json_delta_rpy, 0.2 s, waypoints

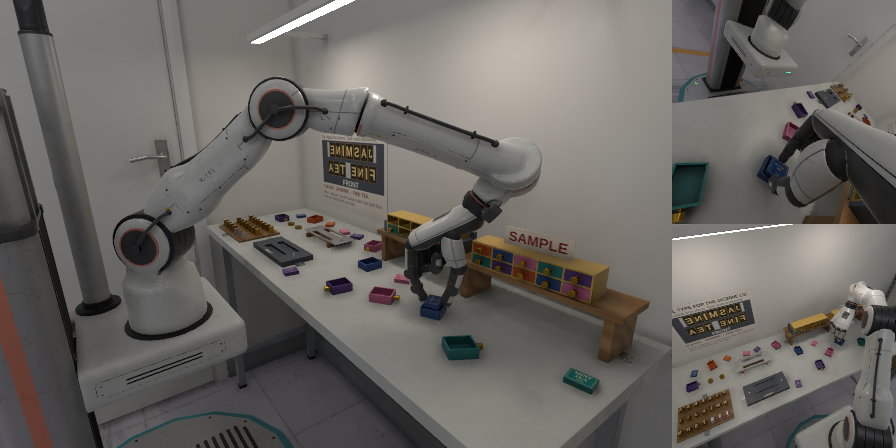R 511 -314 42, 2 -2 -100, -43 90 -3, 14, tips 22 41 177, 22 89 178, 9 64 90, -14 60 81, -31 59 73. Base. Camera -42 -792 405, 53 80 -28, 82 -57 -4

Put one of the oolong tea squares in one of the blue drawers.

{"arm": {"position": {"x": -0.9, "y": 0.1, "z": -2.1}, "grip": 0.00, "thumb": {"thumb_x": 0.0, "thumb_y": 2.0, "thumb_z": 0.0}, "index": {"index_x": 0.0, "index_y": -1.0, "index_z": 0.0}, "middle": {"middle_x": -0.1, "middle_y": 0.1, "middle_z": 0.0}, "ring": {"ring_x": -0.3, "ring_y": 0.4, "ring_z": -0.1}, "little": {"little_x": 0.6, "little_y": 0.0, "little_z": -0.2}}, "base": {"forward": 0.1, "left": 0.0, "turn_left": 0.0}}
